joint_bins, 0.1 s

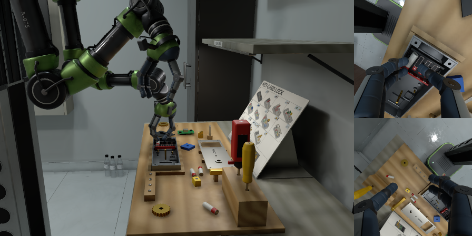R joints -2 3 132 -33 -105 -162, 431 -289 315, -14 -16 -98, -79 62 1, 60, tips 0 -39 146, 12 38 146, -12 38 146. L joints -23 -3 96 -21 -74 -130, 435 89 65, -19 -9 -98, 89 40 -21, 17, tips 0 18 146, 12 -17 147, -12 -17 147. Torso joints 802. Base. Camera 438 -1057 465, 5 96 -27, 100 -6 0

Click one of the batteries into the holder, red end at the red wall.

128 128 128 128 128 128 121 128 128 128 128 128 128 128 128 128 128 128 128 128 128 128 36 128 128 128 128 128 128 128 128 128 128 128 128 128
